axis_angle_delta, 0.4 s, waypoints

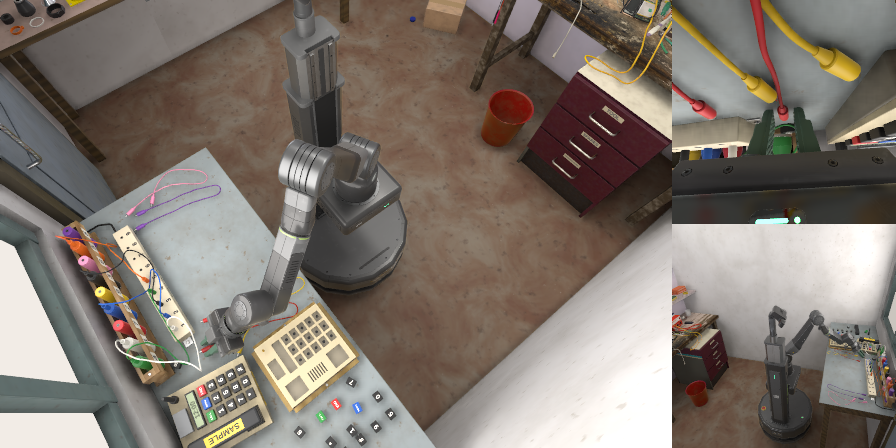R 273 -665 17, -13 -70 -70, 98 -19 0, 21. Base. Camera 617 -469 1155, -34 23 -91, 60 80 -2

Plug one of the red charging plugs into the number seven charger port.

position: 0.0 0.0 0.0; rotation: -0.81 -0.58 0.02 0.1; gripper: 0.0
